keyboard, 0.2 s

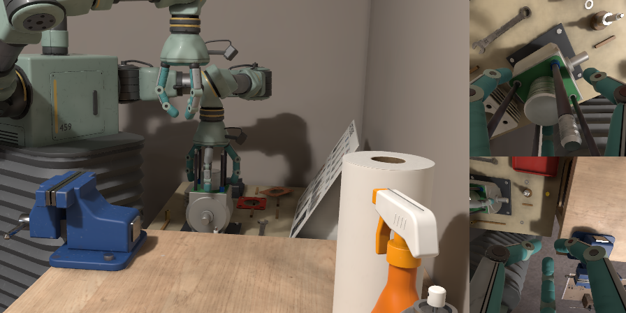R -95 145 1121, 0 100 0, -47 0 -88, 22, tips 0 -19 146, 16 10 147, -16 10 146. L -49 347 1364, 1 100 0, -9 0 -100, 106, tips 0 61 147, 53 -31 147, -53 -31 147. Base. Camera 494, 1 21 98, 100 -3 0

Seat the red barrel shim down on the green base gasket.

L> r32 w1
